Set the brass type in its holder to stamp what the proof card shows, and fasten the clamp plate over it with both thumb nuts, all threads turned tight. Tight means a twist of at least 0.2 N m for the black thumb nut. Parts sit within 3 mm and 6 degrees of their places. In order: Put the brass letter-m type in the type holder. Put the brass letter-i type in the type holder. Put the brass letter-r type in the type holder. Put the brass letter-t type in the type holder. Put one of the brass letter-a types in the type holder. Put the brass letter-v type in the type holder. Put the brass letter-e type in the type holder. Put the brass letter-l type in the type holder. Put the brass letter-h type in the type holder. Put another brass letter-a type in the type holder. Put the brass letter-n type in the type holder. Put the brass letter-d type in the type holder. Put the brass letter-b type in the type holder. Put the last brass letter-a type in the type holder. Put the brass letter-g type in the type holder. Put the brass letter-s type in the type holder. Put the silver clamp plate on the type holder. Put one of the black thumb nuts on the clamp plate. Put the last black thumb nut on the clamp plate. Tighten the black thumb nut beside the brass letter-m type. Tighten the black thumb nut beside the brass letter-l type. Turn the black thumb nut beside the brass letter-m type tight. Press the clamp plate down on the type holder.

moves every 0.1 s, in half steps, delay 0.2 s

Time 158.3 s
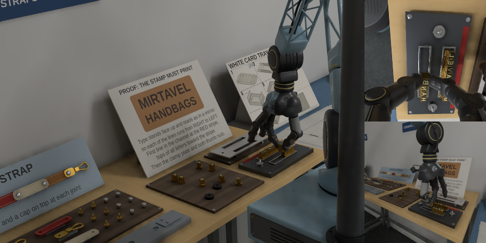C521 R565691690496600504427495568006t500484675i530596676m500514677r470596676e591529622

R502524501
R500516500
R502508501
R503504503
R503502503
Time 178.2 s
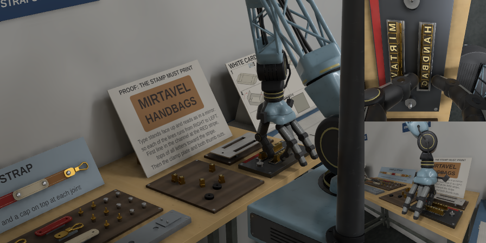C521 R561696686504600497574495432021t500477675i530618662m500521678r470618662e543535618

R485468493500492500500r500504496e510480474
R466480488500482500500r500502498
R441492480500470500500
R419498471500458500500r500503497
R398500463500450500500
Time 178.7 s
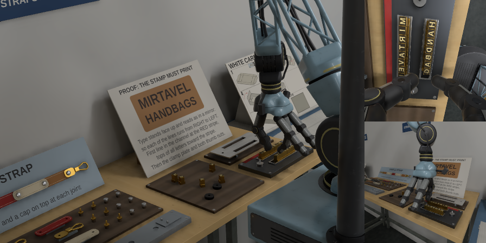C521 R557690684503600498578496438021t500477675i530624657m500521678r470623659e545531613

R381500458500448500500
R372500455500446500500
R368500452500444500500
R368500452500444500500
R368500454500446500500
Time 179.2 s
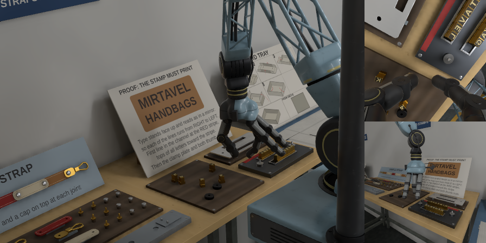C521 R529689674504600500597496478021t500477675i530624657m500521678r470622659e538530603

R375500456500448500500
R391500461499450502500
R413504470499456502500
R435512478499466502500
R458518485499478502500
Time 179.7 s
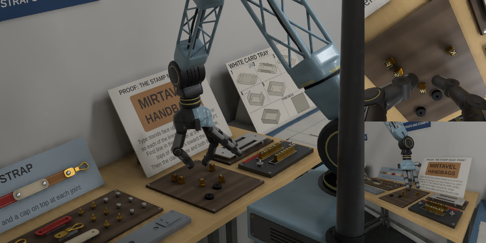C521 R493689661505600502595495532021t500477675i530624657m500521678r470622659e526532595

R479516494499490502500
R492510498499496502500
hold
R502502499500500500500
hold
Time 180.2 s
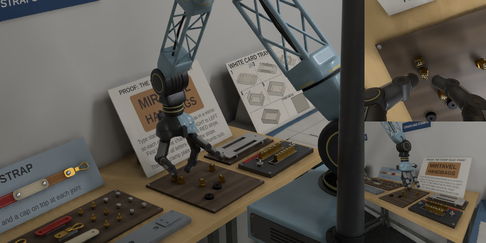C521 R485693659504600503589495545021t500477675i530624657m500521678r470622659e523534596

R500500500
R500502500
R500506500
R500514500
R500522500500498500500
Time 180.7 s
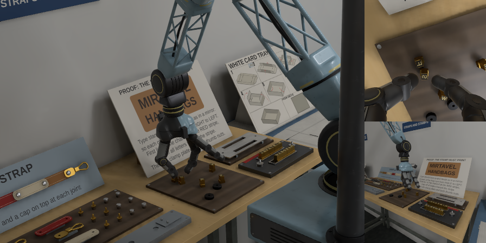C521 R486693658504600503589495545021t500477675i530624657m500521678r470622659e523534596

R500522500
R500516500
R500508500
hold
hold
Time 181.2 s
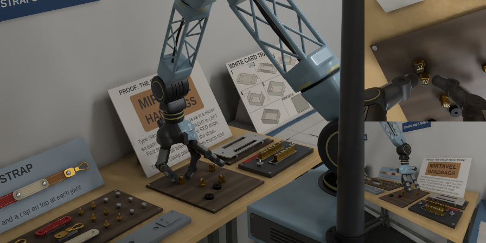C521 R485698659504600503589495546021t500477675i530624657m500521678r470622659e521537598

hold
Rt500502500m500497500r500502498
Rt500504500m500496500
Rm500496500
Rt500504500m500496500
Rt500504500m500496500
Rt500504500m500496500
